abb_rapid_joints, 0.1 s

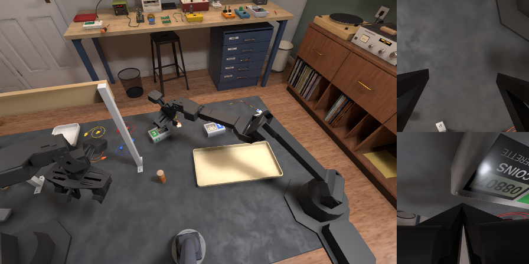R joints 48 58 37 2 46 -3, 532 62 44, 39 48 -79, -76 64 1, 0. L joints 64 -16 120 3 85 44, 154 253 161, -12 11 -99, 33 94 6, 66. Camera -84 -14 664, 64 -11 -76, -18 -98 0
T_ROB_R: MoveAbsJ [48.0,58.5,37.2,1.9,46.3,-2.6], vmax, fine, tool0;
T_ROB_R: g_MoveTo 0.0;
T_ROB_L: MoveAbsJ [63.7,-15.9,119.6,3.4,84.9,43.8], vmax, fine, tool0;
T_ROB_L: g_MoveTo 66.0;

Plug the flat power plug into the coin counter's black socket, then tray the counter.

T_ROB_R: MoveAbsJ [48.3,57.2,38.8,1.9,49.7,-2.5], vmax, fine, tool0;
